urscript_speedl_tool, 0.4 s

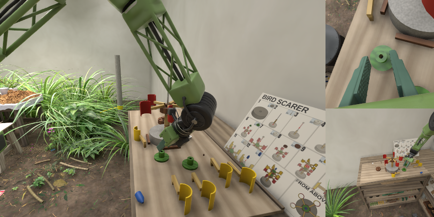R 10 344 559, -41 79 46, 74 0 67, 35. Base. Camera 413, 1 32 95, 100 -3 0

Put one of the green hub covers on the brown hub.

speedl(in_tool([-0.008, 0.000, 0.026, 0.00, 0.00, 0.00]), a=5)
rq_move(170)
set_base([0.000, 0.000, 0.000])
